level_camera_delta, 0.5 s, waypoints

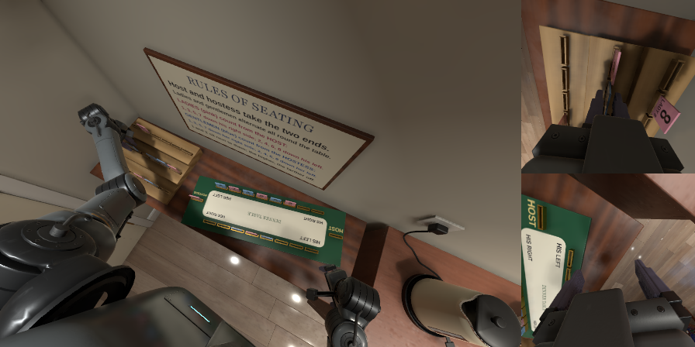R 221 737 -92, 0 100 0, 23 0 -97, 94. L -579 791 451, 1 100 0, 46 -1 89, 20. Base. Camera 1674, 0 93 37, 100 0 0

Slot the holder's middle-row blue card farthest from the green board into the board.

R500500500 L499501500500500500480
